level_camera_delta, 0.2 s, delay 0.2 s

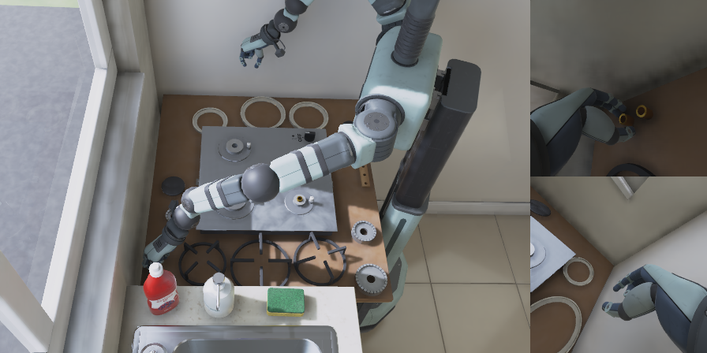R 29 1198 1290, 1 100 -1, -99 1 13, 13, tips 13 21 105, 13 58 105, 5 36 62, -8 34 55. L -218 1408 693, 1 100 -1, 85 0 53, 28, tips 13 -19 105, 20 -60 106, 5 -60 105, -8 -34 55. Base. Camera 1429, 5 81 58, 100 -6 0

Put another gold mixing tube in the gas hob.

R501500500500500500499t500500500i500500500m500500500r500500499 L500500500500500500490t500494500i500506500m500505500r500500500 B500500500
